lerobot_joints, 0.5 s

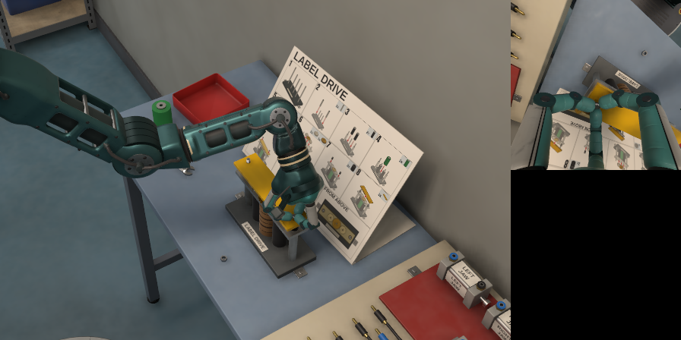R joints 20 35 66 -37 -87 -112, 537 -240 152, 1 0 -100, 1 100 0, 9, tips 0 -11 132, 12 7 137, -12 7 137. Torso joints 839. Base. Camera -37 -922 1263, 39 56 -74, 82 -57 1
{"j1.pos": 20.3, "j2.pos": 35.1, "j3.pos": 66.4, "j4.pos": -37.1, "j5.pos": -86.5, "j6.pos": -112.2, "grip.pos": 6, "thumb_x.pos": 0.0, "thumb_y.pos": -10.5, "thumb_z.pos": 132.5, "index_x.pos": 12.1, "index_y.pos": 7.0, "index_z.pos": 136.6, "middle_x.pos": -12.0, "middle_y.pos": 6.9, "middle_z.pos": 136.9, "t1.pos": 838.8, "forward.pos": 0.0, "left.pos": 0.0, "turn_left.pos": 0.0}

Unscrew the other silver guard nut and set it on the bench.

{"j1.pos": 23.6, "j2.pos": 28.9, "j3.pos": 78.8, "j4.pos": -19.9, "j5.pos": -73.3, "j6.pos": -149.5, "grip.pos": 0, "thumb_x.pos": 0.0, "thumb_y.pos": -11.0, "thumb_z.pos": 134.3, "index_x.pos": 7.2, "index_y.pos": 4.0, "index_z.pos": 133.5, "middle_x.pos": -6.3, "middle_y.pos": 3.5, "middle_z.pos": 132.8, "t1.pos": 838.4, "forward.pos": 0.2, "left.pos": 0.0, "turn_left.pos": 0.0}
